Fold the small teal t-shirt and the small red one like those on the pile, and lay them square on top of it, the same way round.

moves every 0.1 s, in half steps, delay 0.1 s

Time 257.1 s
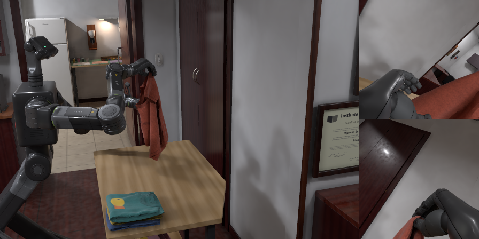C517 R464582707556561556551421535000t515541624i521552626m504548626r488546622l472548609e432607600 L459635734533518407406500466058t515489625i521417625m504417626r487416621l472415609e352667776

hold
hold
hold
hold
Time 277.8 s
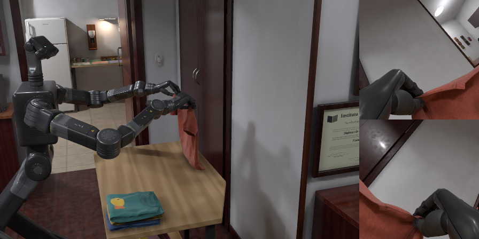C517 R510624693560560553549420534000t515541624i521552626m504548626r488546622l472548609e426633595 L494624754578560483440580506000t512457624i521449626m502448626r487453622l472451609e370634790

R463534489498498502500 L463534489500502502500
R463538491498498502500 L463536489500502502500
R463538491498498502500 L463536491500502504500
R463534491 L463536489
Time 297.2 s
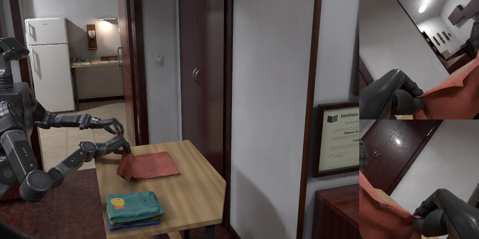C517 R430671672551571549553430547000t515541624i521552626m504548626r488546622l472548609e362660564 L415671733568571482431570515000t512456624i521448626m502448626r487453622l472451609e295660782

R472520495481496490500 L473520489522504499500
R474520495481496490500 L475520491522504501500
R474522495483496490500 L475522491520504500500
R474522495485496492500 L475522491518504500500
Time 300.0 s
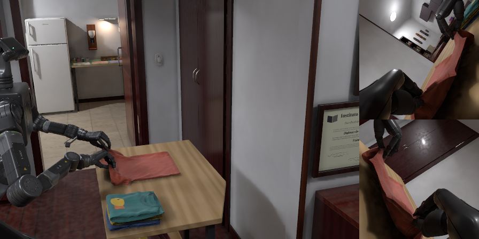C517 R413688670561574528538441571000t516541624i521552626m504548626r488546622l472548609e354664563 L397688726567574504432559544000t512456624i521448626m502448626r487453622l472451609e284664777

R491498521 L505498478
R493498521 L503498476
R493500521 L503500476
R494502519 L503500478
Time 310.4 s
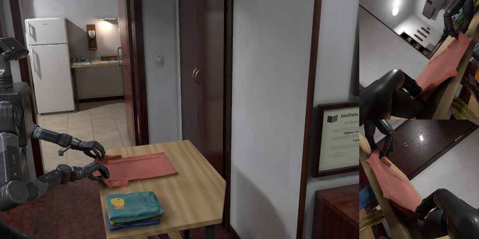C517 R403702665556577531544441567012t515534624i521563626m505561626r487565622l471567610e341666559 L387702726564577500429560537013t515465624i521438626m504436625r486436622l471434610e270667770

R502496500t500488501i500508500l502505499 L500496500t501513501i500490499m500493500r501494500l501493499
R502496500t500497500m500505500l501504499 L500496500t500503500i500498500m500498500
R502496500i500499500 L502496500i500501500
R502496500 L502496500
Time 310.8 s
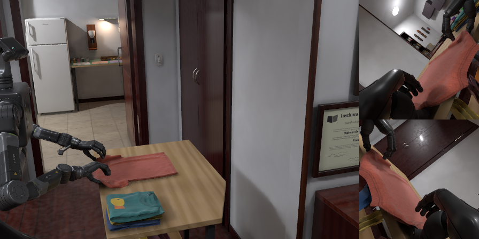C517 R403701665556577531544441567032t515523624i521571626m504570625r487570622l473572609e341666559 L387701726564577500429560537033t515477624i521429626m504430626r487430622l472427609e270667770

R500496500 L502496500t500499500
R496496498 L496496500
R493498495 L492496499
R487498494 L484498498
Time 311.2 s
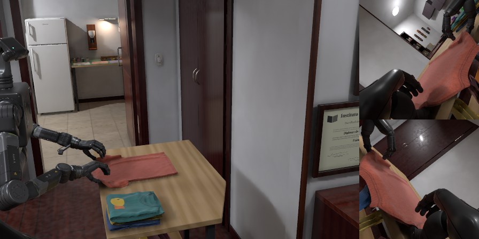C517 R402700664556577531544441567032t515523624i521570625m504570625r487570622l472572609e341666559 L386700726564577500429560537032t515476624i521430625m504430625r487430622l472427609e270666771

R481496494 L480498498
R475492491 L474494497
R473488491 L470488496
R473482491 L470482494
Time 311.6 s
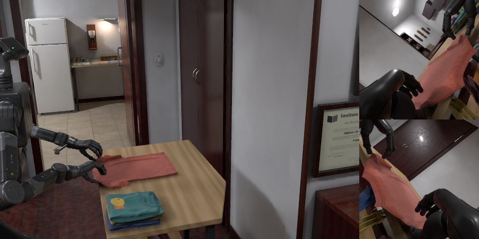C517 R397699662556577531544441567032t515523624i521570625m504570625r487570622l472572609e337664556 L380699725564577500429560537032t515476624i521430625m504430625r487430622l472427609e264665770

R475478491e494486483 L474478495
R487484494e499488488 L486482498
R496494500e500496496
hold
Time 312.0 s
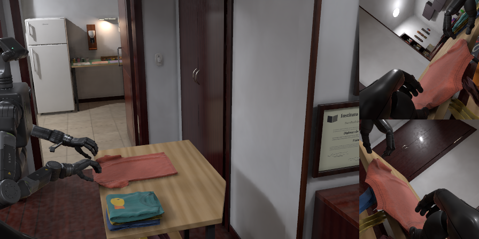C517 R393696661556577531544441567032t515523624i521570625m504570626r487570622l472572609e337662554 L377695724564577500429560537032t515476624i521430625m504430625r487430622l472427609e261662770

hold
hold
R518474498507498511500t500501500m500499500r500497500l500496500 L513476494489506507500t500499500i500501500m500501500r500503500l500504500
R534450498513494522500t500509498i500496499m500497499 L524452487478510513500t500491498i500504499m500503499
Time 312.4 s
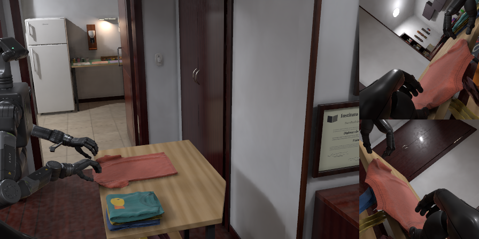C517 R394694661553578532546441567031t515524624i521570625m504570625r487570622l472572609e339661553 L377694723563578497428560537031t515476624i521430625m504430625r487431622l472428609e263661773

R546442500517494526500t500502500i500498500m500497500l500498500 L530444484474514517500t500498500i500501500m500503500l500502500
R546452500515492526500t500506499i500497500m500498500l500499500 L527450479476514517500t500496499i500502500m500502500l500501500
R546460502504486519500t501515496i500493498m500496499 L524456469486516516500t501487497i500507499m500504499
R550468504490480513500t500499500i500500501m500499500 L521462458498518516500t500502500i500499500m500501500
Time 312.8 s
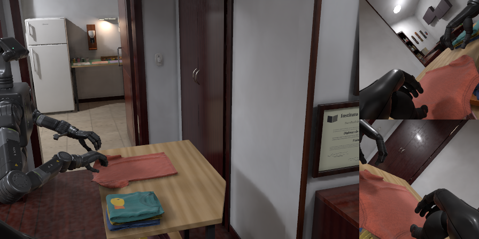C517 R403684662537583542551444565018t516533623i521565625m504567625r487567622l472569609e353650550 L383684718552583478425556535020t515468623i521434625m504433625r487433622l472431609e280652787

R556478505483478510500t500505499i500496499m500497499 L522474454506520517500t500495499i500503499m500503499
R560484503479476508500t499491503i500503501m500501501 L522480448510522517500t499508502i500498501m500499501
R560488503479474506500e576426517 L521482444510524515500
R560486505479474506500e570432525 L519482442510524515500
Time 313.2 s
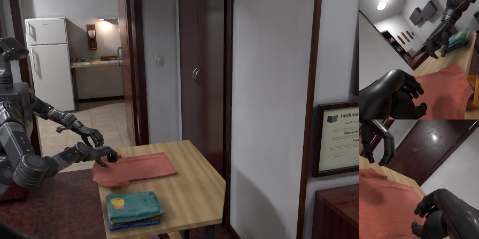C517 R414681662526590535541457580021t515530624i521565625m504566625r487567622l472569609e370634552 L387680707538589477426545549022t515471624i521434625m504434625r487433622l472431609e299648790

R560486507479474508500e569432533 L519482442510524515500
R558484507479474508500t500499500 L519482442510522515500
R558486507479474506500 L517484442510522513500
R554486507479476504500 L513486439510522513500e592488469
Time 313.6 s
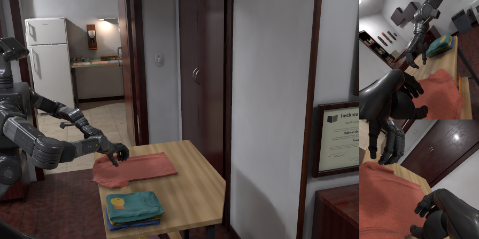C517 R426679663516596525526472592024t515528625i521566625m504566626r487567622l472569609e384621560 L390677695525595479431533564024t515473624i521434625m504434626r487433622l472431609e319647786

R547492508482476502500 L510490437511522511500
R541496509486478500500 L504496434511520509500
R535500508490480499500e524500535 L498502431509518507500
R531502508492482497500 L495504429509518505500
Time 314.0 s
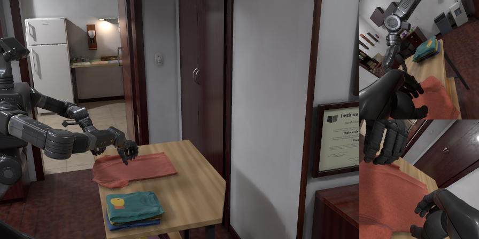C517 R436679665512598516511482598024t515527625i521566625m504566626r487567622l472569609e391619568 L392676681514598483439522576024t515473624i521434625m504434626r487433622l472431609e336646778

R529504508493484495500 L493506429509518505500
R529506508491484495500 L491506428509518505500
R529506508490482497500 L492508431507518505500
R529506508492482497500 L492508431507518505500
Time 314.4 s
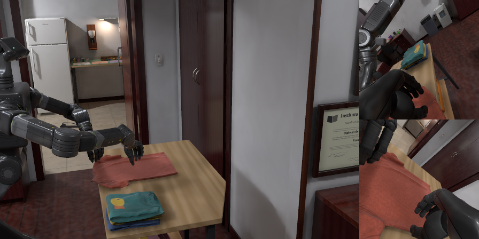C517 R443680666513598512498488599024t515527625i521566625m504566626r487567622l472569609e394621576 L390678666508599489449514585024t515473624i521434625m504434626r487433622l472431609e348647766

R529508508493482495500 L493508429510520503500
R529506508491484495500 L491506428510518503500
R529506508491484495500 L490506430507518505500
R529504510491484495500 L490508430509518505500
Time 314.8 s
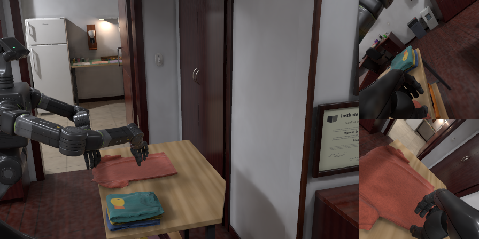C517 R449682667515599508486494599024t515527625i521566625m504566626r487567622l472569609e398622584 L389681651503600494461506592024t515473624i521434625m504434626r487433622l472431609e358646751

R529506510490482497500 L493508429509518505500
R527506507492484497500 L492508435507518505500
R516502504494490497500 L493504459
R504498502 L496498485
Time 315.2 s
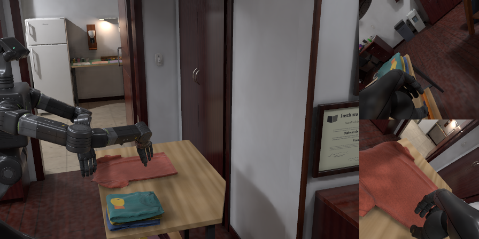C517 R455684668516599505475499597024t515527625i521566625m504566626r487567622l472569609e400623593 L388683639499600500472500596024t515473624i521434625m504434626r487433622l472431609e364645737

L496496500500500498500
hold
R498498502 L498498502
hold
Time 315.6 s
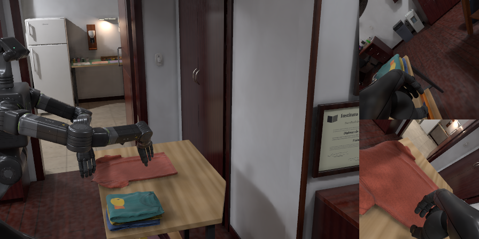C517 R455684669516599504475500597024t515527625i521566625m504566626r487567622l472569609e400623593 L388682639500600500472500596024t515473624i521434625m504434626r487433622l472431609e364644737

hold
L496498503
hold
R496498502 L496498502
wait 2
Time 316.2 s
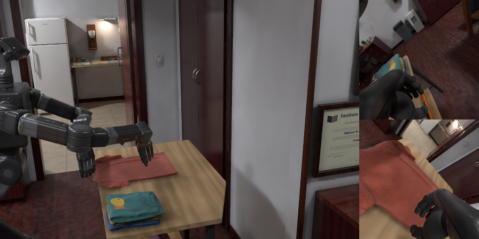C517 R455684669516599504475500597024t515527625i521566625m504566626r487567622l472569609e400623593 L388682639500600500472500596024t515473624i521434625m504434626r487433622l472431609e364645737

hold
B503500500
B513501499
R500498502 B526503499
B537504498
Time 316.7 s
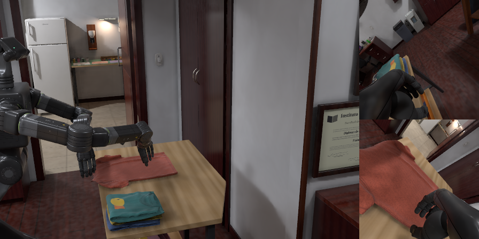C517 R457683669517598504475500597024t515527625i521566625m504566626r487567622l472569609e405623595 L390682639501600500472500596024t515473624i521434625m504434626r487433622l472431609e369645739

B546504498
B551505497
B550505497
B544504498
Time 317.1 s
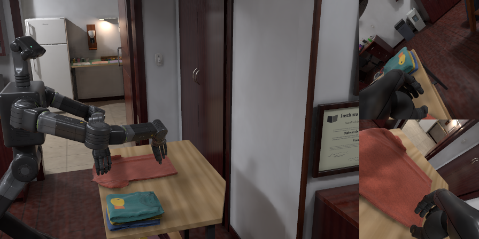C517 R478684676516599504476500597024t515527625i521566625m504566626r487567622l472569609e424623601 L410683646500600500472500596024t515473624i521434625m504434626r487433622l472431609e389645746

B536503499
B523502499
B511501499
hold
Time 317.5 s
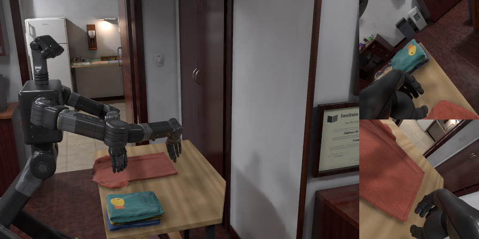C517 R491684680516599504476500597024t515527625i521566625m504566626r487567622l472569609e434623604 L423683651500600500473500596024t515473624i521434625m504434626r487433622l472431609e400645749

hold
hold
hold
R503502504500500500500
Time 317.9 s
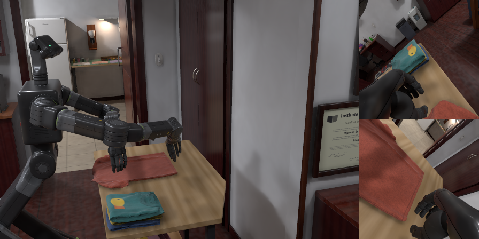C517 R489684679517599504476500597024t515527625i521566625m504566626r487567622l472569609e434623605 L422682650500600500473500596024t515473624i521434625m504434626r487433622l472431609e400645749

hold
hold
hold
R495510505 L494512501
